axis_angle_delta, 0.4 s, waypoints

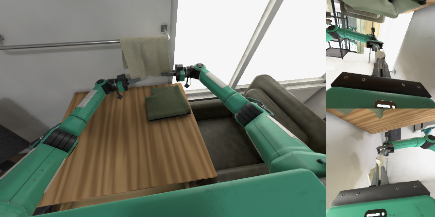R 772 -109 1014, 13 99 -6, -99 13 0, 3. L 776 40 990, 10 -99 10, 100 10 0, 4. Base. Head -9 49. Camera 135 -12 1444, 65 -10 -76, -15 -99 0

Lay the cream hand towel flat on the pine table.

right position: -10.7 0.4 9.2; rotation: 0.36 0.05 0.93 6.3; gripper: 0.2
left position: -11.0 1.1 10.9; rotation: 0.68 -0.03 -0.73 5.7; gripper: 0.2
base: 0.0 0.0 0.0
head: 0.1 -0.1
